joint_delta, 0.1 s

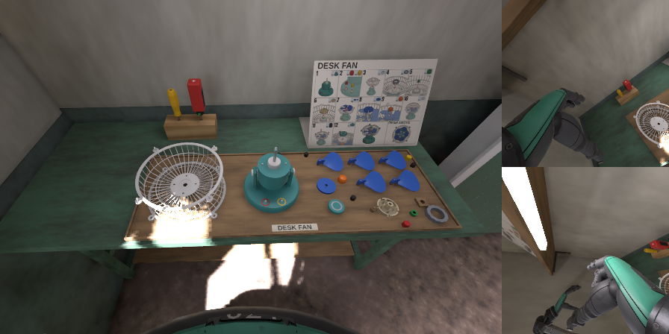R joints 115 40 -87 82 -20 30 -108, 526 29 1549, -21 92 33, 85 34 -41, 72, tips 15 -12 123, 15 105 124, 6 43 75, -10 40 67, -22 39 60. L joints 114 51 -47 69 69 -115 11, 460 391 1487, 1 0 -100, -100 0 -1, 96, tips 15 12 123, 21 -106 124, 4 -106 125, -13 -107 122, -28 -104 102. Torso joints 372. Base. Head 0 49. Camera 88 0 1426, 64 0 -77, 0 -100 0

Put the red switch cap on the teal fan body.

R472562494577694348576501t500500500i500500501m500500500r500500500l500500500 L502499500498499499499500 T499
